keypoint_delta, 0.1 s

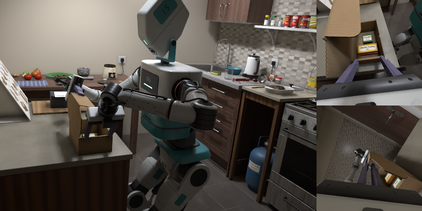R -311 345 1225, 43 0 -90, -28 95 -13, 14. L -197 452 1064, -26 81 53, 90 -1 44, 84. Base. Camera 1385, 2 28 96, 100 -9 0

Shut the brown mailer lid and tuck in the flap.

R496501506498504500501496501 L500507502506504497497503494 B500500500
